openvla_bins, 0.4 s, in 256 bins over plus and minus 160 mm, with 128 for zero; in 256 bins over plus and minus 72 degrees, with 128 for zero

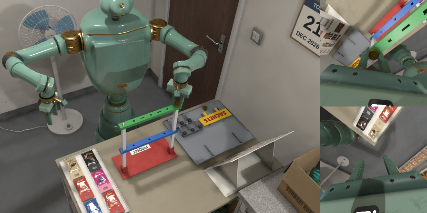R -510 53 1596, -6 71 70, -16 68 -71, 55. L 84 -17 1650, -6 71 70, -90 -34 27, 27. Base. Camera 1543, 7 -71 -70

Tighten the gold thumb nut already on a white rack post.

128 128 128 128 128 128 127 128 129 128 125 169 168 55 128 128 128
